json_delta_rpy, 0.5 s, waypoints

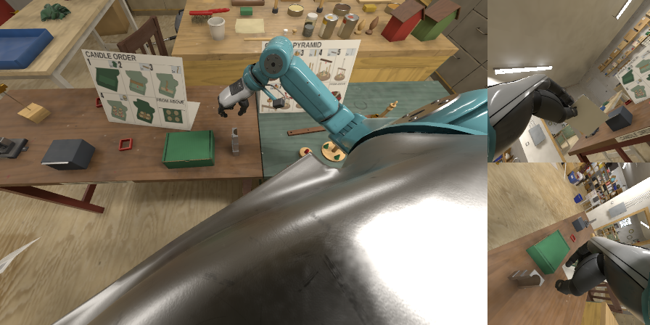R 429 -229 235, 24 -10 -97, 41 91 1, 21, tips 15 22 124, 15 71 125, 6 44 74. L 339 453 221, 86 -7 -50, -50 4 -86, 0, tips 16 -43 124, 21 -54 124, 4 -53 126. Base. Camera 80 -36 649, 38 -26 -89, -56 -83 0

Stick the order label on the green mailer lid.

{"right": {"position": {"x": 48.9, "y": 33.6, "z": -46.5}, "rotation": {"roll": 5.5, "pitch": 9.2, "yaw": -18.3}, "grip": 0.23, "thumb": {"thumb_x": 0.0, "thumb_y": -0.9, "thumb_z": 0.9}, "index": {"index_x": 0.0, "index_y": 1.0, "index_z": 0.9}, "middle": {"middle_x": 0.0, "middle_y": -0.2, "middle_z": 0.9}}, "left": {"position": {"x": 39.5, "y": -116.0, "z": -10.7}, "rotation": {"roll": 0.1, "pitch": -0.1, "yaw": -6.3}, "grip": 0.01, "thumb": {"thumb_x": 0.8, "thumb_y": -10.4, "thumb_z": -3.9}, "index": {"index_x": -1.0, "index_y": 7.2, "index_z": -2.9}, "middle": {"middle_x": 0.0, "middle_y": 5.2, "middle_z": -2.7}}, "base": {"forward": 0.1, "left": 0.2, "turn_left": 0.0}}
